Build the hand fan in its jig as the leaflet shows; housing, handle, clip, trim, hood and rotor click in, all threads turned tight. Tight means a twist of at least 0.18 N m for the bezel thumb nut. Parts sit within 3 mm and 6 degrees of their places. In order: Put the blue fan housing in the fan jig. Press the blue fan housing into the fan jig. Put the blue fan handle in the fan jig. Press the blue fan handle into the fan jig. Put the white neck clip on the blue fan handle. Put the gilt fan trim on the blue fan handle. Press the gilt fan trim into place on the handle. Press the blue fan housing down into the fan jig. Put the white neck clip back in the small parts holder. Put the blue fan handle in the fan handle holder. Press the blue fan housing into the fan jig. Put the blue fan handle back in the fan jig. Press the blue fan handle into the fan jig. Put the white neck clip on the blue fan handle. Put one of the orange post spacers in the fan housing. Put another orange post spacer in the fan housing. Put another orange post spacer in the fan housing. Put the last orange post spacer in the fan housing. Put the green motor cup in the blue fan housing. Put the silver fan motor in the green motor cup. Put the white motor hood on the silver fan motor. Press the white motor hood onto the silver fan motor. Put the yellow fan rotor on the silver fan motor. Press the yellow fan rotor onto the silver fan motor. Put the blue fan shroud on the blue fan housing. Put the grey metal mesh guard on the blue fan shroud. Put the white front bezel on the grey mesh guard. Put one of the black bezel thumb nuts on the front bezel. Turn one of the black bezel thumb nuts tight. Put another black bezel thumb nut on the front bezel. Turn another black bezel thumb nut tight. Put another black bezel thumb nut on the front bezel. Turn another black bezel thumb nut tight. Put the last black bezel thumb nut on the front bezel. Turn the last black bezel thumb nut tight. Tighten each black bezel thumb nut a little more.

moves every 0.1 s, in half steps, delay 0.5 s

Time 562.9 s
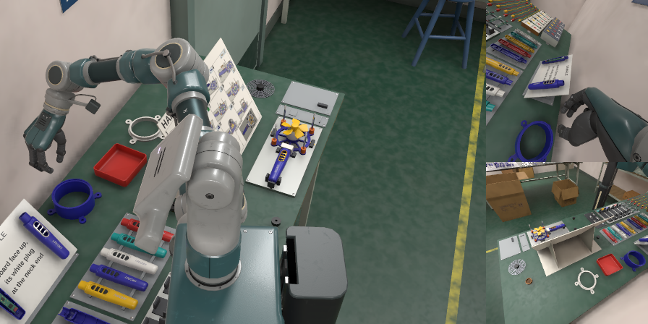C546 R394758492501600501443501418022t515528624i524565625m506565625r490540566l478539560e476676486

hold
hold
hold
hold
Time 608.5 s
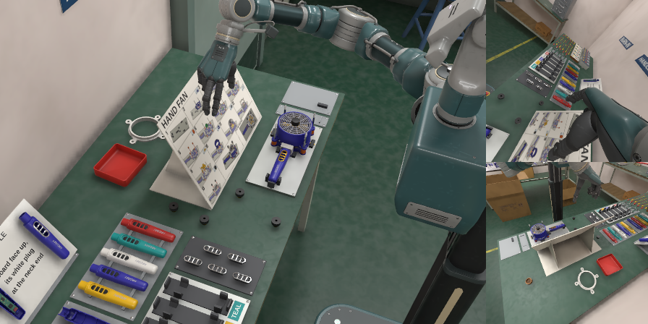C546 R498725523500600500456500410096t516488623i524601626m507606626r490541566l479539560e582696563

hold
hold
hold
hold
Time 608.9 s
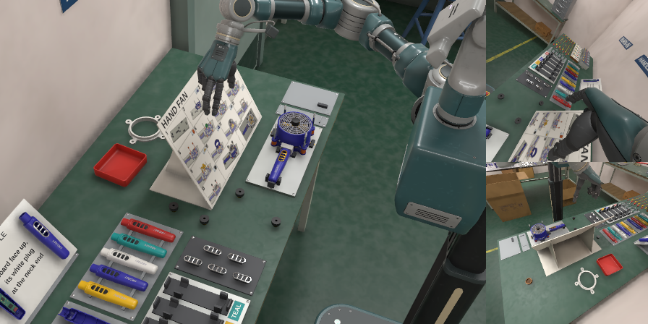C546 R498725523500600499456499410096t516488623i524601626m507606626r490541566l479539560e583690564

hold
B502497502
B506491505
B511483509
B515477513
B519471516
B523466519
B526461521
B528457524
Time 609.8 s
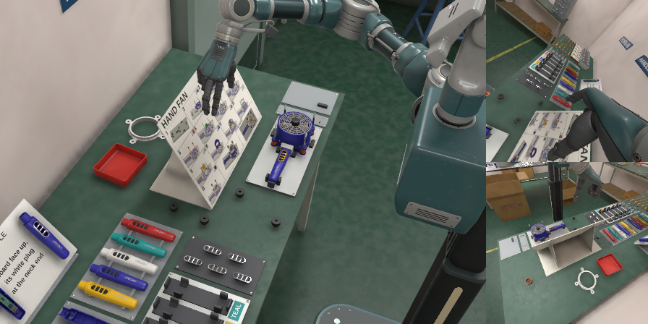C546 R497725523500600500457500410096t516488623i524601626m507606626r490541566l479539560e582690565

B530453526
B533450528
B535448529
B536447530
